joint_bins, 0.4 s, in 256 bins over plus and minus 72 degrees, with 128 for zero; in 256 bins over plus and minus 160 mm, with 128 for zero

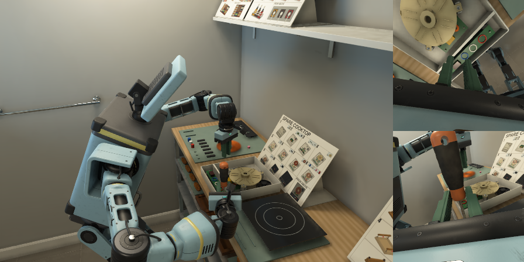R joints 100 73 -86 111 -2 51 -101, 443 -192 204, 2 100 -1, 100 -2 0, 26. L joints 126 26 -84 101 101 -98 34, 467 80 190, 0 0 -100, -68 -73 0, 20. Torso joints 411. Base. Camera 395 -1115 855, -5 91 -42, 100 3 -4

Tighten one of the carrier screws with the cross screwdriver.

127 115 130 136 125 108 131 0 131 114 135 121 131 122 88 46 127 128 128 128
